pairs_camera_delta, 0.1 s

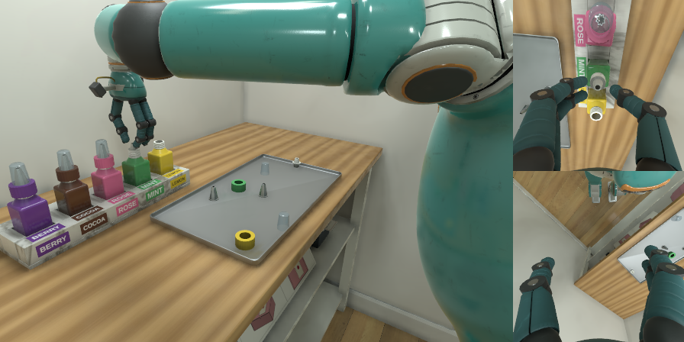R 414 -253 655, -3 92 39, -95 9 -30, 126, tips 0 -75 146, 12 74 147, -12 74 147. L -280 -74 722, -3 92 39, -87 -22 45, 32, tips 0 25 146, 12 -24 147, -12 -24 146. Base. Camera 1170, 3 -92 -39

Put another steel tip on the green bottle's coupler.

R: position x=+0 y=+0 z=+0 | L: position x=+14 y=-12 z=-7 thumb thumb_x=+0 thumb_y=+0 thumb_z=+0 index index_x=+0 index_y=+0 index_z=+0 middle middle_x=+0 middle_y=+0 middle_z=+0 | base forward=+0 left=+0 turn_left=+0.0
